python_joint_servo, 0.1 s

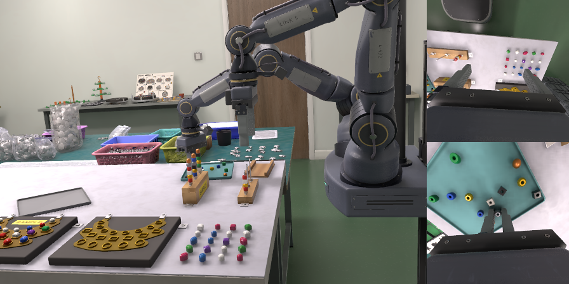R joints -25 68 -37 57 16 63 27, 627 -117 874, 0 0 -100, 45 89 0, 14. L joints -6 0 -14 105 -21 73 -2, 363 330 1079, 0 0 -100, 0 100 0, 110. Torso joints 525. Base. Camera 208 1390 1297, 22 -95 -21, -98 -20 -8
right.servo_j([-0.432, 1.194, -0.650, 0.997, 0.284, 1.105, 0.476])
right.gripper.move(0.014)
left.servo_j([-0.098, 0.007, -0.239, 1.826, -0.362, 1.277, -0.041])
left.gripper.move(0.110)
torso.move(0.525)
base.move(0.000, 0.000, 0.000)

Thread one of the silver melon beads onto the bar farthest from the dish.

right.servo_j([-0.446, 1.169, -0.654, 0.999, 0.276, 1.129, 0.481])
right.gripper.move(0.000)
